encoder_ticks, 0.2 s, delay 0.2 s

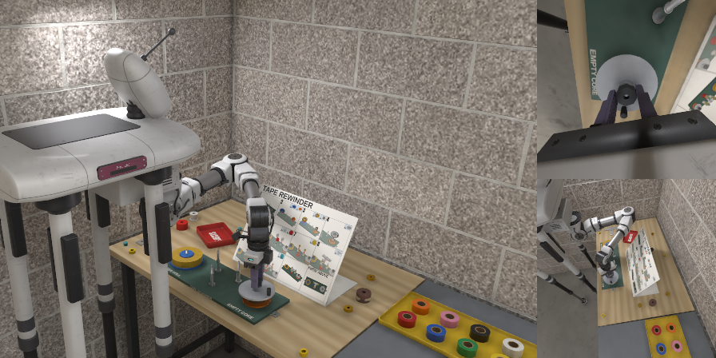R joints -12 95 90 141 87 86 120, 402 -265 87, 0 -1 -100, 93 36 0, 33. Torso joints 642. Base. Camera -660 -1250 996, 69 62 -36, 68 -73 3
1913,3132,3074,3648,3040,3022,3416,33,642,0,0,2048

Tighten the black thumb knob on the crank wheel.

1911,3132,3074,3649,3040,3023,3427,47,642,0,0,2048
